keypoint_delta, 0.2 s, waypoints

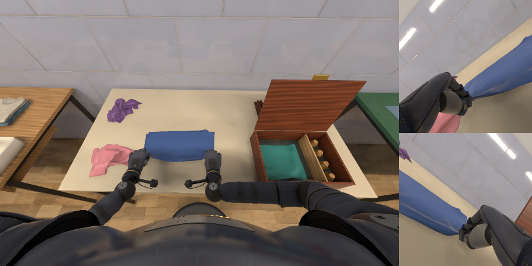R 44 675 293, 1 85 53, 1 -53 85, 0, tips 15 37 125, 21 48 125, 4 49 125, -13 47 122, -28 49 109. L -264 675 296, 0 85 53, 0 53 -85, 0, tips 15 -38 125, 20 -49 125, 4 -51 125, -13 -47 122, -28 -49 110. Base. Head 0 57. Camera 708, 0 84 54, 100 0 0

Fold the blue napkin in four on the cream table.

R500502496500499503500499503t504530486i499485493m501493496r500501500l500500500 L500503496499498504499497503t504468485i499517492m501508496l500500500 B500500500
